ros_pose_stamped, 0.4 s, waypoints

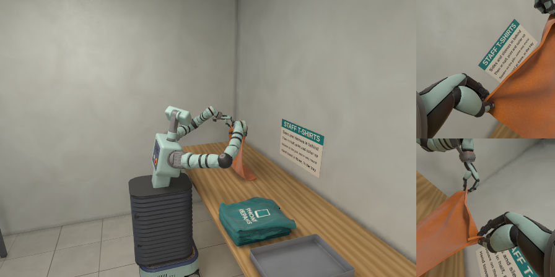R 586 -128 365, 35 33 -88, 45 76 47, 0, tips 13 39 103, 21 48 105, 3 42 102. L 587 134 365, 41 -4 -91, -88 22 -41, 0, tips 14 -34 103, 17 -47 105, 4 -46 104. Base. Camera -211 -1861 960, 28 91 -31, 96 -29 -1
right_pose: {position: {x: 0.5864, y: -0.1277, z: 0.3647}, orientation: {x: 0.271, y: 0.930, z: 0.215, w: 0.127}}
right_gripper: {position: 0.0000}
right_thumb: {thumb_x: 0.0130, thumb_y: 0.0391, thumb_z: 0.1025}
right_index: {index_x: 0.0212, index_y: 0.0479, index_z: 0.1051}
right_middle: {middle_x: 0.0034, middle_y: 0.0418, middle_z: 0.1024}
left_pose: {position: {x: 0.5867, y: 0.1340, z: 0.3653}, orientation: {x: -0.605, y: 0.768, z: -0.146, w: 0.152}}
left_gripper: {position: 0.0000}
left_thumb: {thumb_x: 0.0138, thumb_y: -0.0341, thumb_z: 0.1032}
left_index: {index_x: 0.0170, index_y: -0.0468, index_z: 0.1045}
left_middle: {middle_x: 0.0039, middle_y: -0.0462, middle_z: 0.1042}
base: {forward: 0.0000, left: 0.0000, turn_left: 0.000}

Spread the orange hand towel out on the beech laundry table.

right_pose: {position: {x: 0.5455, y: -0.1268, z: 0.3230}, orientation: {x: 0.248, y: 0.950, z: 0.168, w: 0.090}}
right_thumb: {thumb_x: 0.0153, thumb_y: 0.0553, thumb_z: 0.0945}
right_index: {index_x: 0.0171, index_y: 0.0340, index_z: 0.0988}
right_middle: {middle_x: 0.0035, middle_y: 0.0403, middle_z: 0.1016}
left_pose: {position: {x: 0.5468, y: 0.1348, z: 0.3236}, orientation: {x: -0.579, y: 0.800, z: -0.114, w: 0.109}}
left_thumb: {thumb_x: 0.0159, thumb_y: -0.0529, thumb_z: 0.0943}
left_index: {index_x: 0.0166, index_y: -0.0337, index_z: 0.0986}
left_middle: {middle_x: 0.0040, middle_y: -0.0416, middle_z: 0.1021}
